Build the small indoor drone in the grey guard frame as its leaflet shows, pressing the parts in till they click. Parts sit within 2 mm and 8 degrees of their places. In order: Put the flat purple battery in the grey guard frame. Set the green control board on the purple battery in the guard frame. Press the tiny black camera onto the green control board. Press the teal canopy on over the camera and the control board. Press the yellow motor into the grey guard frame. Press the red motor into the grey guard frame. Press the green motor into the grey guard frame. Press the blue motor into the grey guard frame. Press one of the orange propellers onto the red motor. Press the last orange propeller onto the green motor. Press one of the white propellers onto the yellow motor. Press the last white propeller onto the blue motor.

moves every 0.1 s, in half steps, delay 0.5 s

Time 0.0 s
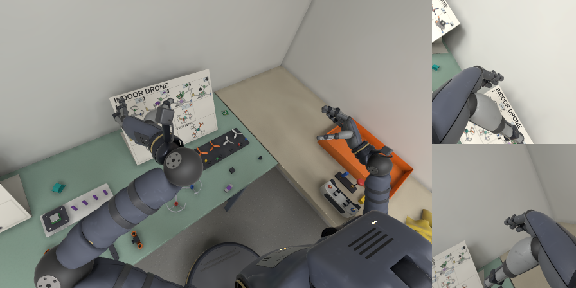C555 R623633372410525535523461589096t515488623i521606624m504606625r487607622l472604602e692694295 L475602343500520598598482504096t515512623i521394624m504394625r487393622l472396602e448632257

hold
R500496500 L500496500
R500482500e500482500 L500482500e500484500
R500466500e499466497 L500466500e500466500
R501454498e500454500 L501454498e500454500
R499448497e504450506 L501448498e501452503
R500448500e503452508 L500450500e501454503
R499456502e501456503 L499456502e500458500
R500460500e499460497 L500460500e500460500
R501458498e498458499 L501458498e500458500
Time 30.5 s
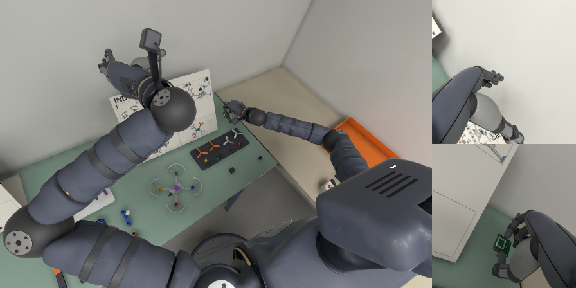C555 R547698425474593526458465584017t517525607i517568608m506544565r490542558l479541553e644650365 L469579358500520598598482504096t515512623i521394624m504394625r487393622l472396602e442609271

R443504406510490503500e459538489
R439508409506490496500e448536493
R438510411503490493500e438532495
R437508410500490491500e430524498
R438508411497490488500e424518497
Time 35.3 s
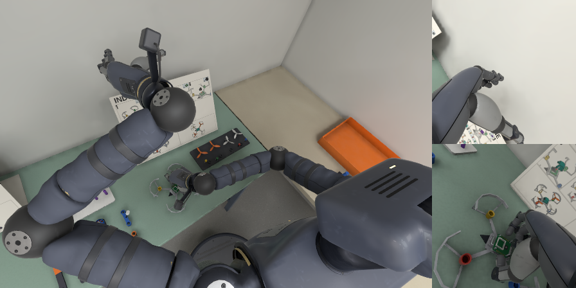C555 R495710332498600501422498563024t517520607i516574608m506543573r490540563l478539557e590666351 L469579358500520598598482504096t515512623i521394624m504394625r487393622l472396602e442609271

R551442522e540474532
R557468525
R548494521
R532510513
R514512507
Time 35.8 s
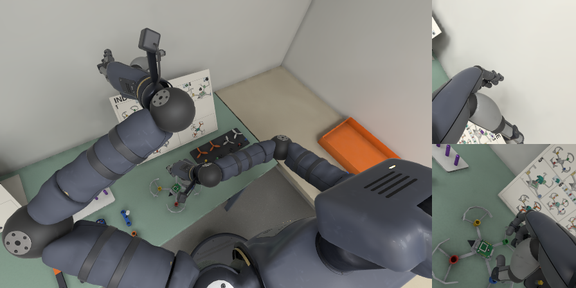C555 R498693333497600501422497563024t517520607i517574607m506544574r490540565l479539559e589656356 L469579357500520598598482504096t515512623i521394624m504394625r487393622l472396602e442609271

hold
R500500500
hold
Ri500500501
Rt500498504i499503506
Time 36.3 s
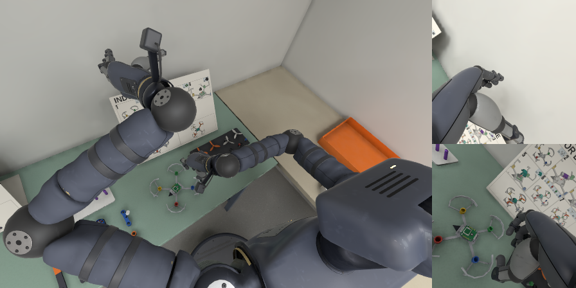C555 R510688339497600501422497563024t517520607i517574607m506544574r491540566l479539559e600654362 L469579358500520598598483504096t515512623i521394624m504394625r487393622l472396602e442609271

Rt502491512i498513514
Rt500479517i498524516
Rt500472512i500526509
Rt499477505i501517503
Rt498488499i501508499
Rt498496499
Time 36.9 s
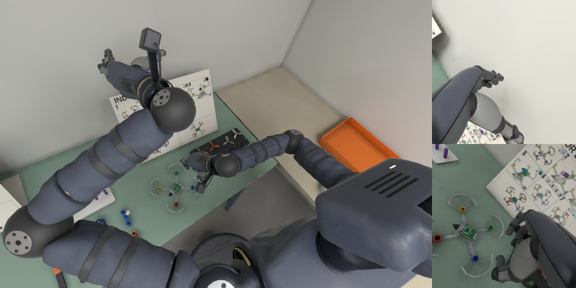C555 R510688339498600501422498563029t517517611i515579614m506544574r491540566l479539559e600654363 L469579358500520598598482504096t515512623i521394624m504394625r487393622l472396602e442609271

hold
Rt499499500
hold
hold
hold
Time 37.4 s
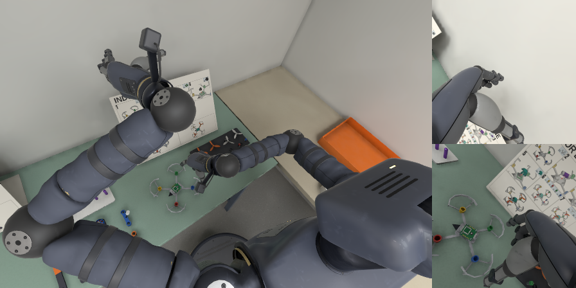C555 R510688339498600501422498563071t516489623i515606623m506544574r491540566l479539559e600654363 L469579358500520598598482504096t515512623i521394624m504394625r487393622l472396602e442609271

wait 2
R512500503499500502500t500504501i500494502
R524500509498502504500t500512501i500483502
R537502515497504505500t500513501i500483501
R546502520495506506500t500512501i500487500
R555502524494506508500i500489500e574506511
R562500527493506510500t500504498i500487500e586502510
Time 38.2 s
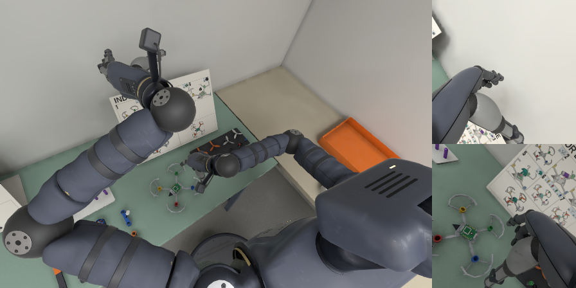C555 R510688339498600501422498563072t515488623i515606623m506544574r491540566l479539559e600654363 L469579358500520598598482504096t515512623i521394624m504394625r487393622l472396602e442609271

R569502531492508512500t500508499i500488500e598504503
R575502534492510512500t500510500i500488500e608504496
R578502535492510512500t500511500i500488500e612498489
R579502533490508511500t500511500i500490500
R578502533490508511500t500510500i500494500
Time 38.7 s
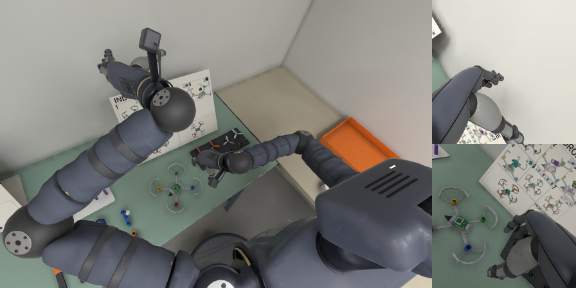C555 R520689343492600498425496566047t515503625i515586625m506544574r491540566l479539559e614656365 L469579358500520598598482504096t515512623i521394624m504394625r487393622l472396602e442609271

R578504533490508511500t500510500
R577504534490510511500t500510500
R577504534490510511500t500503499i500495499m500500499
R578504533490508511500t500502500i500499500m499500500
R577506534490508511500t500502499i500498499e589450452
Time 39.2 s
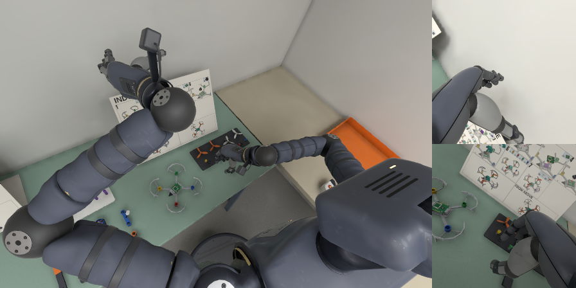C555 R540689352481598491431493572024t515516624i515567626m506544574r491540566l479539559e643656363 L469579358500520598598482504096t515512623i521394624m504394625r487393622l472396602e442609271

R577506534490508511500t501507499i501495499m500500498r500500498l500501498e582446448
R577508534490508511500t500501500i500501500m501500500r500500501l500501500e570446447
R575510534489508510500t500503499i500497499m500500499r500500499l500500499
R573512533489508510500t500499501i499504501m500500502r500500501l500500501
R569514531491508509500
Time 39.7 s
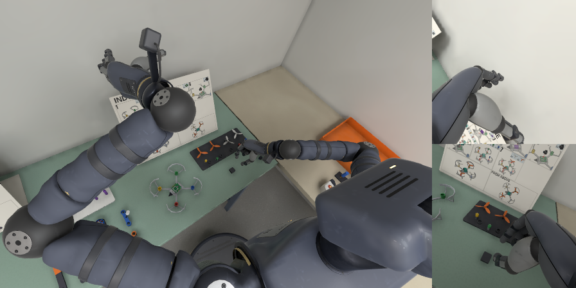C555 R561690361470594485438493578012t515526624i515562625m506544574r491540566l479539559e672649352 L469579358500520598598482504096t515512623i521394624m504394625r487393622l472396602e442609271

R562518527491508509500t500499501m500500501l500500501
R550522521492506507500i500502500
R539522516493504505500
R526522510494504504500
R514520507
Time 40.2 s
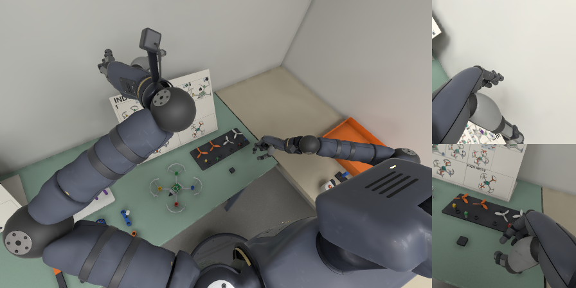C555 R583692370458588478446495584008t515530624i515561625m506544574r491540565l479539559e692632336 L469579358500520598598482504096t515512623i521394624m504394625r487393622l472396602e442609271

R505514503499500502500
hold
hold
hold
R493508505500494500500
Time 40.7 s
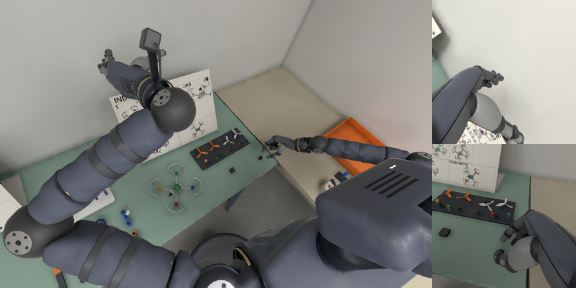C555 R593697375452584475450497586010t515529624i515564625m506544574r491540566l479539560e695629332 L469579358500520598598482504096t515512623i521394624m504394625r487393622l472396602e442609271

R489520510500488500500
R489530510498488499500
R492536507500490500500
R496534503500494500500
R500524500
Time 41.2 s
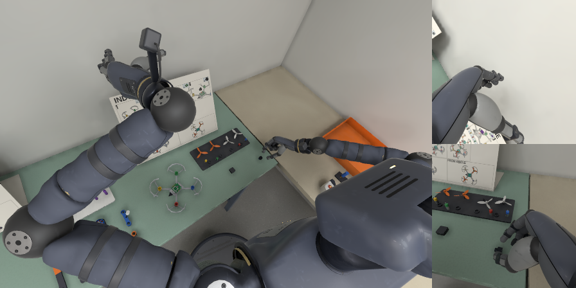C555 R594699375452584475450497586010t515529624i515564625m506544574r491540566l479539560e695630333 L469579358500520598598482504096t515512623i521394624m504394625r487393622l472396602e442609271

R501512498
hold
hold
hold
Rt500506500i500496500
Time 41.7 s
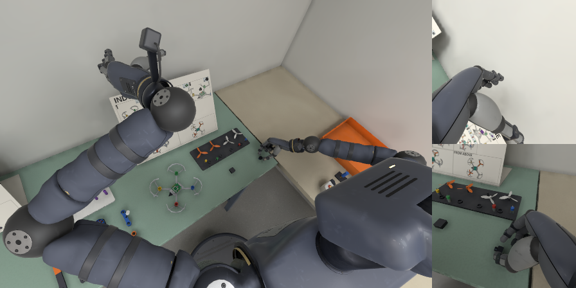C555 R592707377454584470442497582010t515529624i515564625m506544574r491540566l479539560e691635336 L469579358500520598598482504096t515512623i521394624m504394625r487393622l472396602e442609271

R499500502
Ri500496500
Rt500505500i501496500
Rt500502499i500498499
Rt500506498i501494498m500500498r499500499l500500499
Rt501510496i501490496m500500497r500500497l501500497
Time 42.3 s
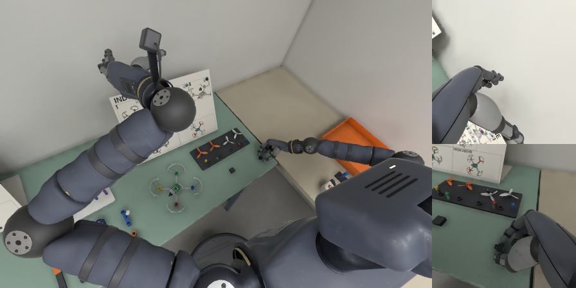C555 R592708377454584470442498582009t515530624i515564625m506544574r491540566l479539560e691635337 L469579358500520598598482504096t515512623i521394624m504394625r487393622l472396602e442609271

Ri501491497
Rm500500497r500500497
Rm500500497r500500497l500500498
Rm500500497l500500498
Rm500500497r500500497l500500498
